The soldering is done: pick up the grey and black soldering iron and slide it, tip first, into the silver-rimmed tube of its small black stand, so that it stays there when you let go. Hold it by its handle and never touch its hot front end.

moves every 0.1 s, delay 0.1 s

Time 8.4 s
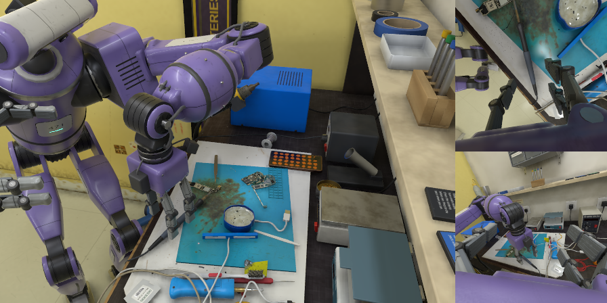C535 R432585369597512521514541410128e339654354 L468647396503600504582500442048e512577464

L500513500
L500512500
L500510500e500499498
L500508500e497495499
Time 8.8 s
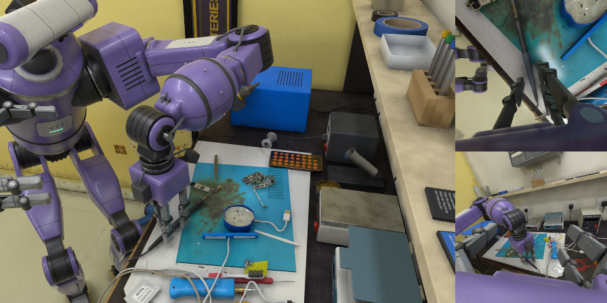C535 R432584369597512521514541410128e339654354 L468652396503600504582500442032e512578463

hold
L500501500
hold
R500500500 L500500500500500500468
hold
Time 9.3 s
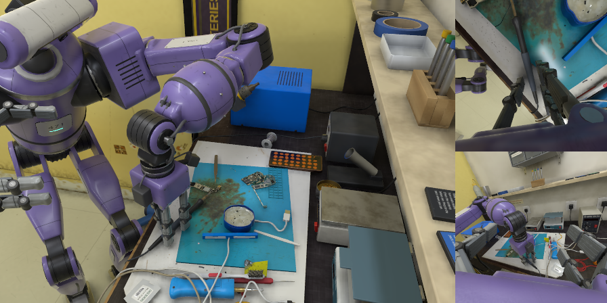C535 R432585369597512521514541410128e339654354 L468653396503600504582500442032e512577463

hold
hold
hold
hold
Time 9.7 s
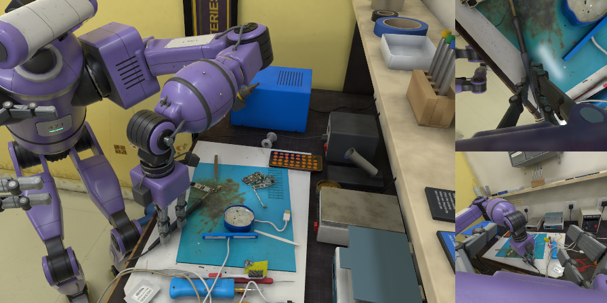C535 R432585369597512521514541410128e339654354 L468653396503600504582500442012e512577463

hold
hold
L501487499499500499500
L503475498496501498500
L505471497491503496500
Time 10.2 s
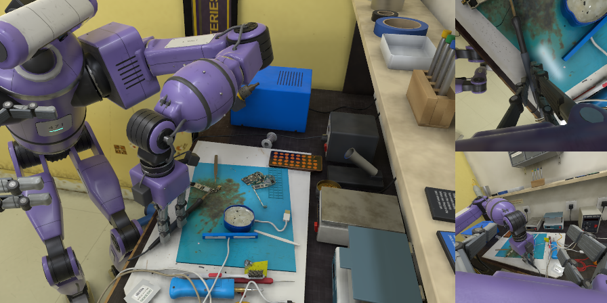C535 R432585369597512521514542410128e339655354 L468650396504600503582499442012e512575464

L508473497486505495500
L510476495484506494500
L512479494484506494500e505500527
L513481494484506494500
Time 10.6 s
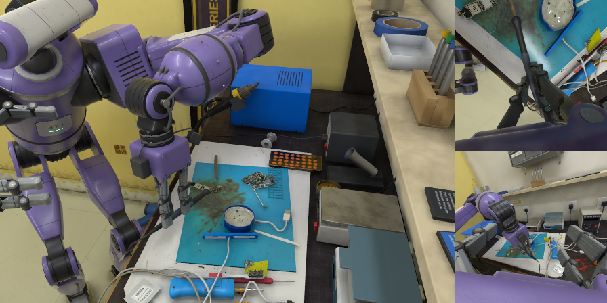C535 R432585369597512521514541410128e339655354 L472638394511598481576479438012e513572476

L515482494483506493500
L516483493483506493500
L517485492483506494500
L519486491483506494500
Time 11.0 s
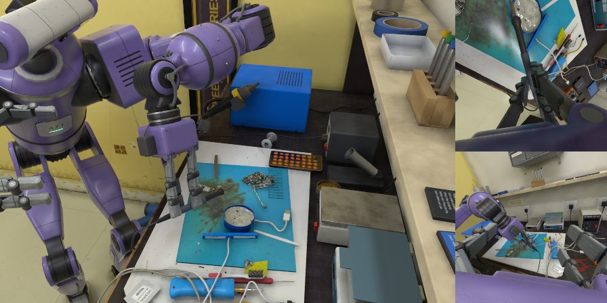C535 R432584370597512521514541410128e339655354 L478631391518588456567456440012e514573490

L520487491484506494500
L521487491484506494500
L522488491483506493500
L524489490483505493500
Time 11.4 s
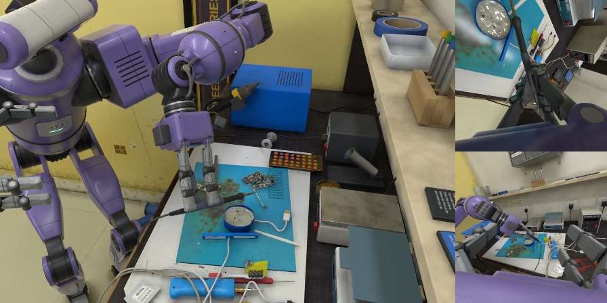C535 R432585369597512521514542410128e339655354 L488625387521572434556436448012e514575504

L525490489483505494500
L526491489483506494500
L527492490483506494500
L525494491485505495500
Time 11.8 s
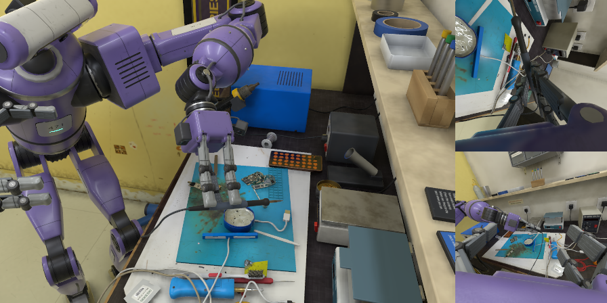C535 R432585369597512521514541410128e339655354 L499620382521551416545419462012e512577514

L520496492489504496500
L511498495494502497500
L504499499498500499500
hold
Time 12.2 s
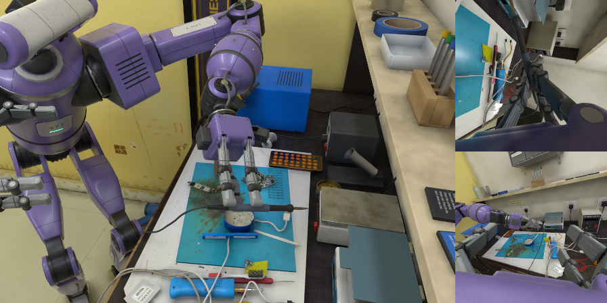C535 R432585369597512521514541410128e339655354 L506619380519538409538412471012e511578516

hold
L512490500495502501500
L525479502489505501500
L534474510487508500500
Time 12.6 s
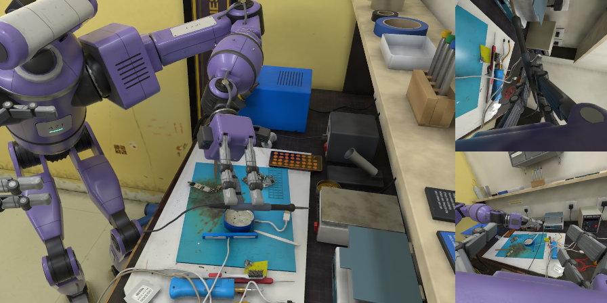C535 R432585369597512521514542410128e339655354 L509616380517533407538411475012e510578520

L538473520488510499500
L536479531491511499500
L532486539493512498500e486508530
L527494545497511498500e485507529
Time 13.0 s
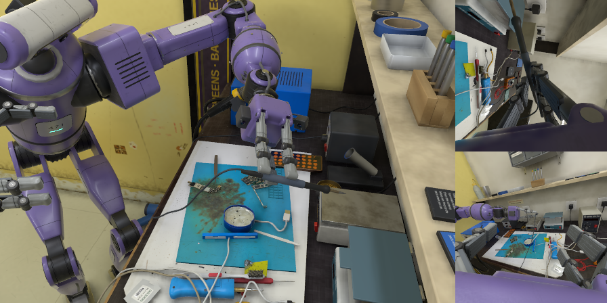C535 R432585369597512521514541410128e339655354 L524606391502518402534407484012e504581534

L522500548501510499500e485501524
L518505549503509499500e485496521
L515508550504509500500
L512511550506508501500
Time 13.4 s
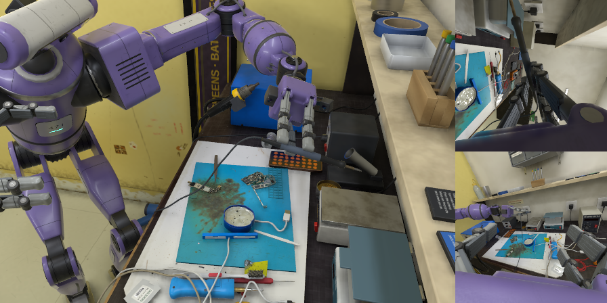C535 R432585369597512521514541410128e339655354 L534607412487519403529407478012e497580544

L511513550507507501500e488502515
L509514550508507502500e489504514
L508515551509506503500e490507513
L507515550509505504500
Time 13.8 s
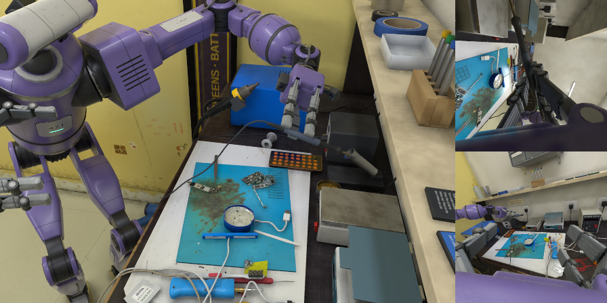C535 R432585369597512521514541410128e339655354 L538613435477529407529411465012e491581551

L505515548509505504500
L503512539508504504500e495502506
L502509528506503503500e497507505
L501505513e499505502
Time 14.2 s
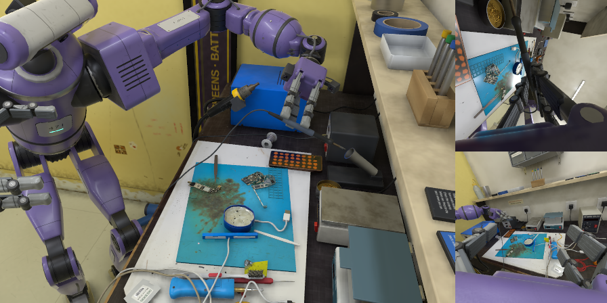C535 R432584369597512521514541410128e339654354 L540618455469539413532418453012e488583554

Le500502500
L500499498
hold
hold
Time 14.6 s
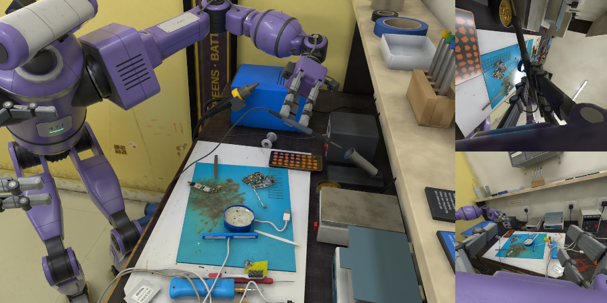C535 R432585369597512521514541410128e339655353 L540619457468540414532419451012e488583554

hold
hold
L507504498502501501500
L515507496504502502500
L521507495505503504500
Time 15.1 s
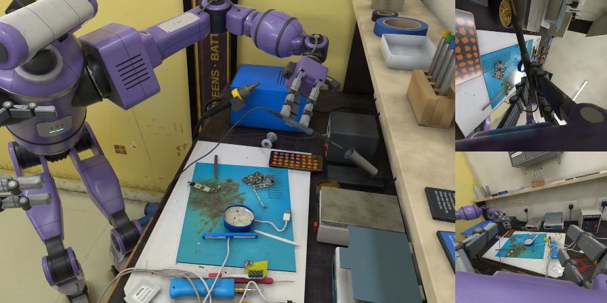C535 R432584370597512521514541410128e339655354 L542620457467541415532420449012e492583550

L524505495506503506500
L526505495507503506500
L527507495507503505500
L525509495506503503500
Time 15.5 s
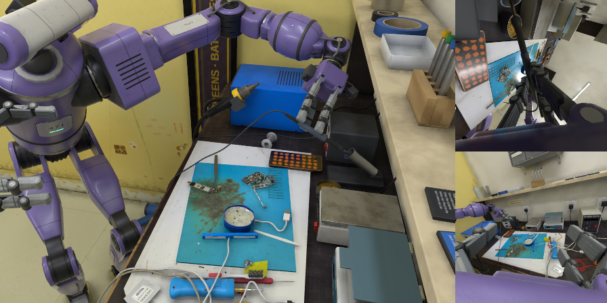C535 R432585370597512521514541410128e339654353 L553623455459545421536428441012e504582535

L520511495505503501500
L516511496505502500500
L513509497504502499500
L511507498503501499500
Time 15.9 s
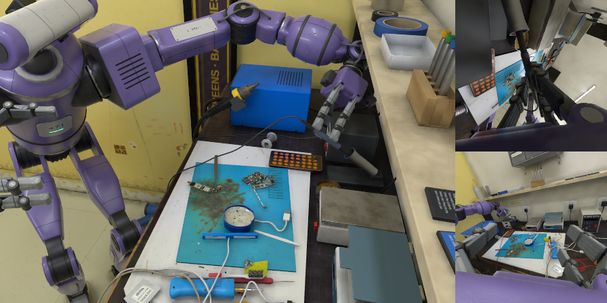C535 R432585369597512521514541410128e339654353 L562627453455550426534434434012e510581520

L508506499502501499500
L504504500
hold
hold
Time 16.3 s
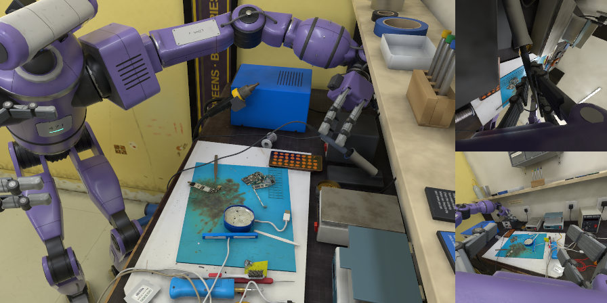C535 R432585369597512521514541410128e339655353 L564629453454552428533435432012e512581516

L500499500
hold
hold
L500500500500500500520
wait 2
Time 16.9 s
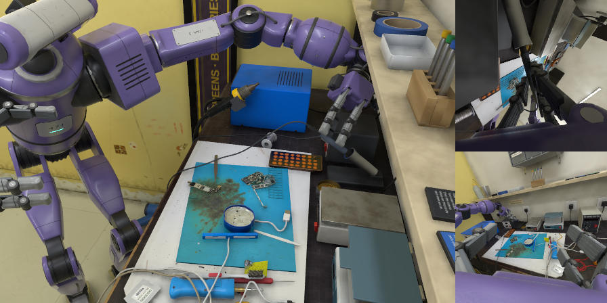C535 R432585369597512521514541410128e339655354 L565629453454552428533435432013e512581516

hold
hold
hold
L500499500
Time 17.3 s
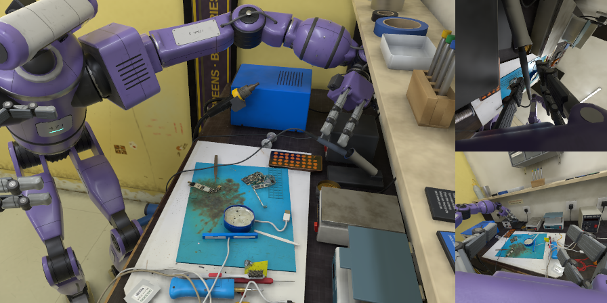C535 R432585369597512521514541410128e339655354 L565629453454552428533435432032e512581516

L499495506499499501500
L497490513497498501500
L485486520494496501500
L471483524492494501532e472502564
